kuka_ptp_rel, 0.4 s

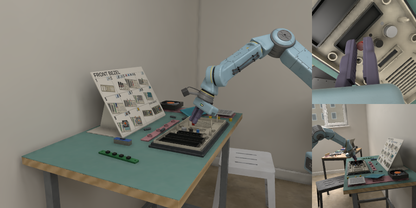R joints 48 46 59 99 129 -45 18, 659 -93 82, 46 1 -89, 48 -84 24, 10. Torso joints 418. Base. Camera 806 896 352, 0 -98 -21, -100 0 0

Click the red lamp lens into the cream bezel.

PTP_REL {A1 2.43, A2 -8.49, A3 -8.71, A4 11.83, A5 -9.94, A6 22.42, A7 21.30}
GRIP(0.0)
